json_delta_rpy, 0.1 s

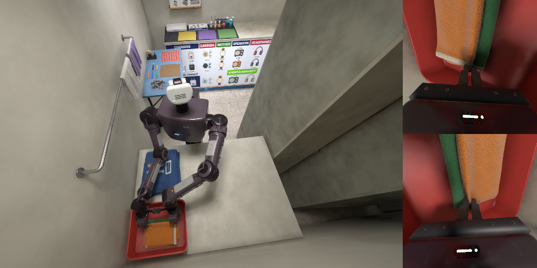R 683 -164 58, 48 14 -86, 83 24 50, 8. L 630 22 58, 49 14 -86, -83 -24 -51, 7. Base. Camera 609 214 1212, -51 -10 -85, -16 99 -2

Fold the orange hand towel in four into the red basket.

{"right": {"grip": 0.06}, "left": {"grip": 0.04}}
